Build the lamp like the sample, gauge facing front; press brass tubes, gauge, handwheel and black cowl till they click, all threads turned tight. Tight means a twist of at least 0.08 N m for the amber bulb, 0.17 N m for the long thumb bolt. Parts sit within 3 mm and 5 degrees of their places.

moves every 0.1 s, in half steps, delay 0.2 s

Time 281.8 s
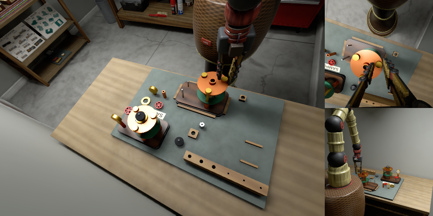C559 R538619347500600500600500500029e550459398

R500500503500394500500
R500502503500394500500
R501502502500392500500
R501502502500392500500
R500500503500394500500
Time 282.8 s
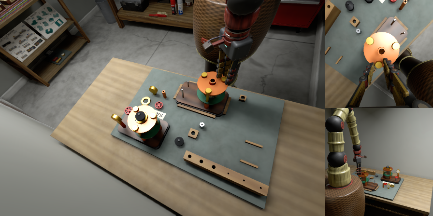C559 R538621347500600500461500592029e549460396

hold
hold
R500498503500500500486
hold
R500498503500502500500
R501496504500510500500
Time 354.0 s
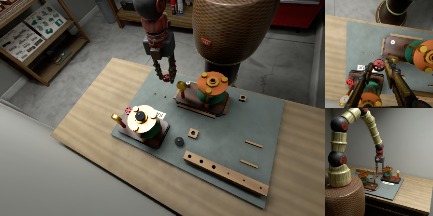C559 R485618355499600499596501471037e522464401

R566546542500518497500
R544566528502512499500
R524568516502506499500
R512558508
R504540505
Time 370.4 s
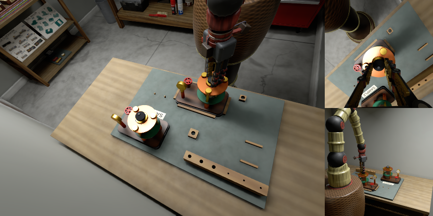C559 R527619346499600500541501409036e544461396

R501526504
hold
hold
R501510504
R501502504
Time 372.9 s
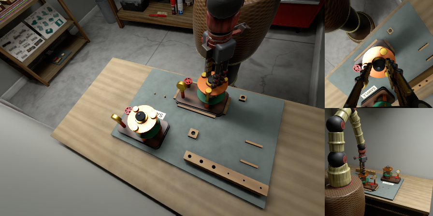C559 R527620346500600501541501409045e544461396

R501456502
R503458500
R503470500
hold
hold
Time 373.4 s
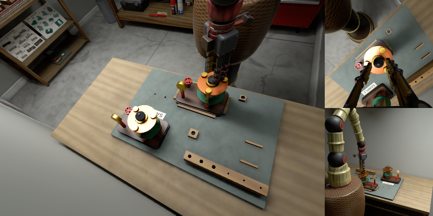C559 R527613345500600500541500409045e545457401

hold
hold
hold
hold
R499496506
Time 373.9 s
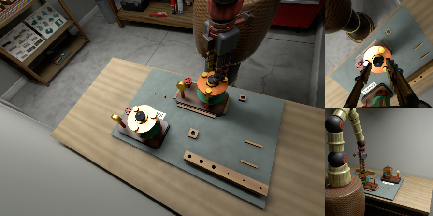C559 R527612345500600500541500409045e546456402

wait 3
R500496503500500500460
R500496503500500500460
R500496503499500498460
hold
hold
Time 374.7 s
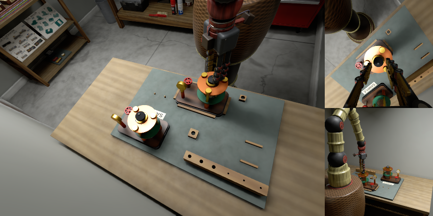C559 R527612345500600500541500409045e546456402

hold
R501498504500500500462
hold
hold
R500496503
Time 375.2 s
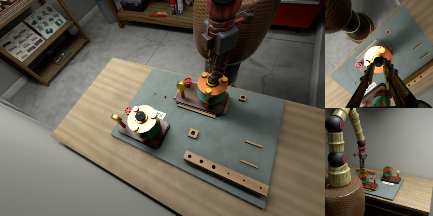C559 R527612345500600500541499409022e545456402

hold
hold
R500500503
R501506502
R501512502
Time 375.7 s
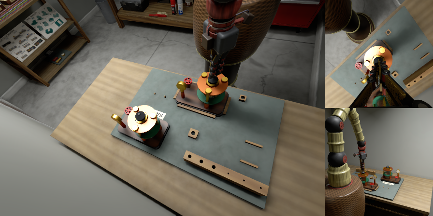C559 R527612345500600500541500409000e545456402

R500514503
R501514504
R501516504
R501522504
R501528504
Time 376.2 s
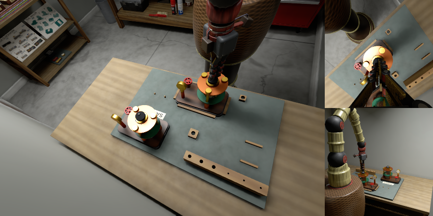C559 R527614345500600500541500409000e545458400

R501532504
hold
R501528504
R501518504
R501508504
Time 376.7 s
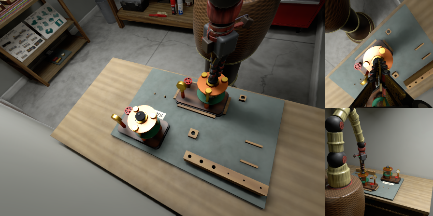C559 R527615345500600500541500409000e544458399

R501498504
R501488504
R499480506
R501478507
hold
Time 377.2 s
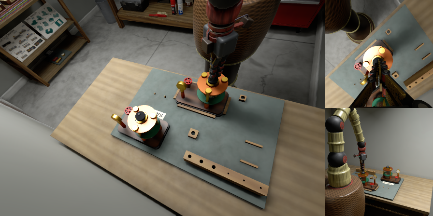C559 R527614345500600500541500409000e545458400

hold
hold
hold
hold
R502466506500500500540
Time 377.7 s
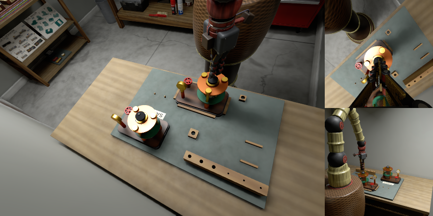C559 R527612345500600500541499409000e545456402

R506436513500500500540
R514422533498500501540
R526430559500500500540
R537448579500500500540
R542466588502500499540
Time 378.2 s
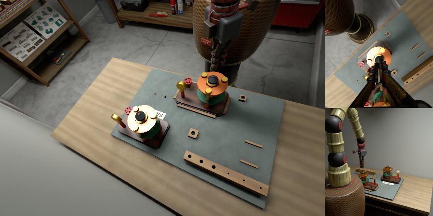C559 R528602348500600499541499409003e549450411

R541480583502500499540
R534484573502500499540
R529486559503500500540
R521488547502500499540
R512494527502500499540
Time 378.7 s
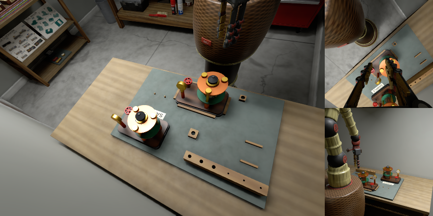C559 R538593368500600499541499409046e557443433

R503498510502500499540
R500498503502500499540
R500498503500500500540
R501496504500500500540
R501496504500500500532
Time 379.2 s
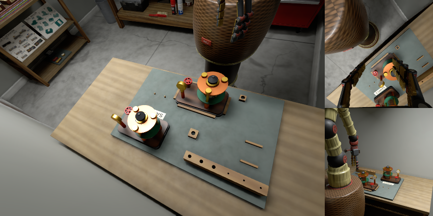C559 R541592374500600500541500409091e559442439

hold
hold
hold
hold
hold
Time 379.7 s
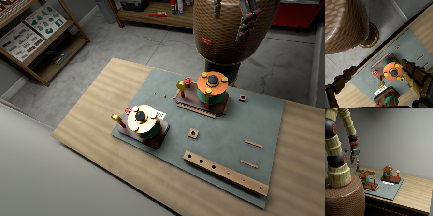C559 R541592374500600500541500409132e559442439

hold
hold
hold
hold
hold
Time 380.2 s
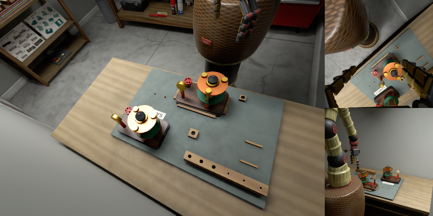C559 R541592374500600500541500409132e559442439

hold
hold
hold
hold
hold
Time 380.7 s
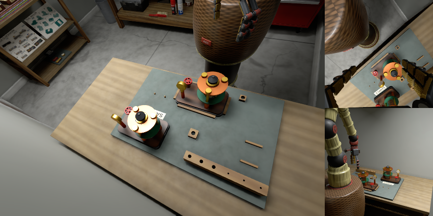C559 R541592374500600500541500409132e559442439

done
